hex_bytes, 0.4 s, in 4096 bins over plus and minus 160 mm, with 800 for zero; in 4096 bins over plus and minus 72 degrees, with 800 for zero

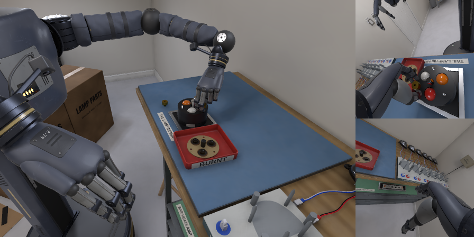R -132 289 196, 0 100 0, 98 0 -18, 96, tips 15 -12 123, 21 106 124, 4 106 125, -13 107 122, -28 104 102. L 94 394 622, 0 100 1, 47 -1 88, 27, tips 15 -26 124, 24 -68 126, 6 -67 125, -10 -41 60, -22 -39 55. Base. Camera 497, 1 59 81, 100 -1 0

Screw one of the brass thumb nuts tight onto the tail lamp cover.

8008008008008008000008008008008008008008008008008008008008008008008007FD7F57FD80533EB5E80080080080080080080D7FA7FF80180482B80180182F800800800
